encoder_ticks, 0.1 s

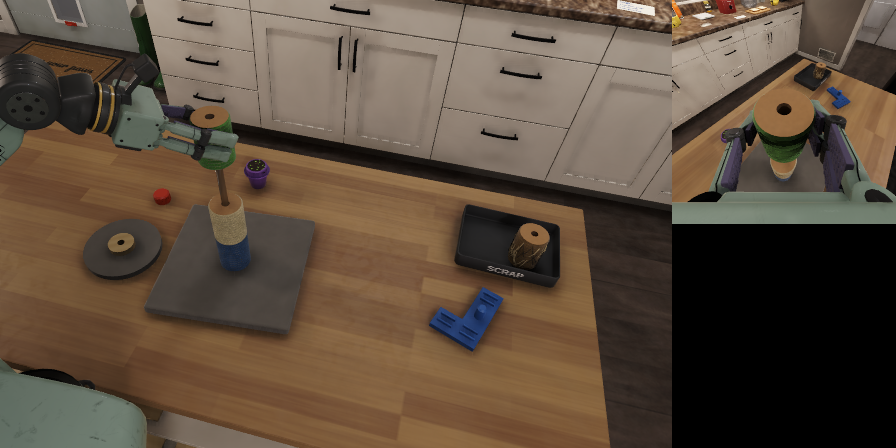R joints -71 98 46 116 60 64 -1, 659 -83 329, 47 -73 -50, -84 -54 0, 57. Torso joints 621. Base. Camera 82 -333 806, 67 7 -74, 14 -99 4
1241,3168,2569,3366,2726,2774,2036,57,621,0,0,2048

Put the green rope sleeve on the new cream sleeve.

1238,3162,2573,3374,2731,2770,2036,52,621,0,0,2048
